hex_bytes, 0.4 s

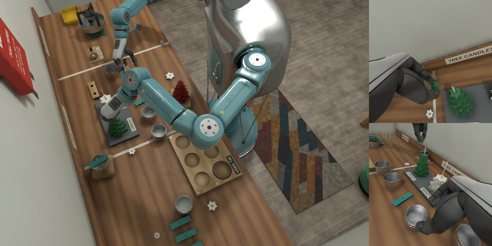R -248 910 793, 37 89 -26, -56 0 -83, 35, tips 15 12 124, 15 81 126, 7 43 74. L -271 837 497, -19 97 17, 69 0 73, 5, tips 15 -34 124, 15 -62 125, 7 -45 62. Base. Camera 1017, 0 87 49, 100 0 0

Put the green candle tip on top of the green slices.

9DD4A0A0D9918044F1A398008008008008008008008008008648357C17E880583BFFF800800800800800800800800800800800800
